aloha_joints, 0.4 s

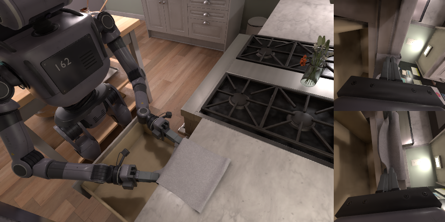R joints 16 25 -35 84 -138 0 -102, 579 -141 874, 87 47 -10, 9 4 99, 3. L joints 21 4 -48 79 -63 -38 -7, 581 28 890, 99 -13 -9, 9 1 100, 2. Torso joints 419. Camera 833 -293 1537, -45 50 -74, 83 55 -13
[0.365, 0.066, -0.832, 1.375, -1.099, -0.666, -0.115, 0.02, 0.281, 0.438, -0.610, 1.470, -2.404, 0.008, -1.782, 0.03, 0.419]

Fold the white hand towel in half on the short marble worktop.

[0.393, 0.096, -0.819, 1.592, -0.788, -0.790, -0.440, 0.00, 0.210, 0.365, -0.388, 1.718, -2.501, 0.353, -1.781, 0.00, 0.419]
